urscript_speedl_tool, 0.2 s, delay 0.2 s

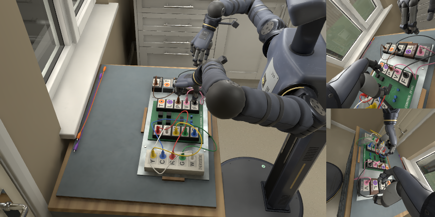R 179 818 1102, 0 100 0, -57 0 -82, 46, tips 15 17 124, 24 76 125, 6 80 125, -10 40 66, -21 39 60. L 101 838 897, 1 100 0, 77 -1 -64, 48, tips 15 -17 125, 24 -80 126, 6 -80 125, -10 -40 66, -21 -39 60. Base. Camera 977, 0 71 70, 100 -1 0

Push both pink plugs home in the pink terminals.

speedl(in_tool([0.000, 0.000, 0.000, 0.00, 0.00, 0.00]), a=5) # right
rq_move(186) # right
set_thumb([0.000, 0.000, 0.000]) # right
set_index([0.000, -0.013, 0.000]) # right
set_middle([0.000, 0.000, 0.000]) # right
set_ring([0.000, 0.000, 0.000]) # right
set_little([0.000, 0.000, 0.000]) # right
speedl(in_tool([0.000, 0.000, 0.000, 0.00, 0.00, 0.00]), a=5) # left
rq_move(164) # left
set_thumb([0.000, 0.018, 0.000]) # left
set_index([0.000, -0.014, 0.000]) # left
set_middle([0.000, -0.016, 0.000]) # left
set_ring([0.000, 0.000, 0.000]) # left
set_little([0.000, 0.000, 0.000]) # left
set_base([0.000, 0.000, 0.00])
